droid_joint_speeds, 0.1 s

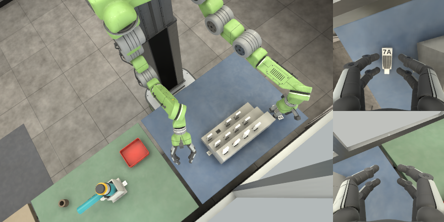R joints 2 -22 45 92 133 85 -89, 568 -304 110, 64 -38 -67, -50 -87 2, 40, tips 19 -28 146, 18 28 146, -18 28 146, -18 -28 146. L joints 5 43 29 16 146 107 -147, 668 247 42, -1 0 -100, -30 -95 1, 41, tips 19 28 146, 18 -28 146, -18 -28 146, -18 28 146. Torso joints 696. Base. Camera 743 -358 1257, -35 11 -93, 59 80 -13

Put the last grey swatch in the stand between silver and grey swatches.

[0.00, 0.01, 0.00, -0.01, 0.00, 0.00, 0.00, 0.68, 0.000, 0.000, 0.000, 0.000, 0.000, 0.000, 0.000, 0.000, 0.000, 0.000, 0.000, 0.000, 0.02, 0.17, -0.37, 0.03, 0.13, -0.29, 0.12, 0.68, 0.000, -0.011, 0.000, 0.000, 0.000, 0.000, 0.000, 0.000, 0.000, 0.000, 0.000, 0.000, 0.001, 0.000, 0.000, 0.00]
